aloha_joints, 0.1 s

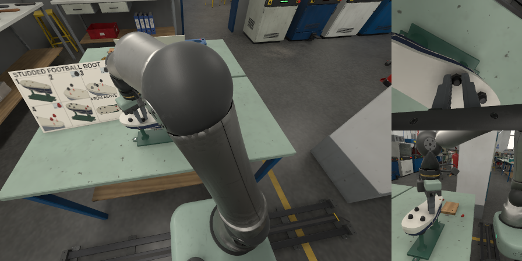R joints -56 20 -26 97 10 65 173, 445 287 181, 0 0 -100, -57 82 0, 15. Torso joints 448. Camera 6 138 631, 60 -10 -79, -16 -99 0
[-0.979, 0.348, -0.457, 1.700, 0.169, 1.134, 3.014, 0.13, 0.448]

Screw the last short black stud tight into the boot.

[-0.978, 0.348, -0.456, 1.700, 0.168, 1.134, 3.015, 0.27, 0.448]
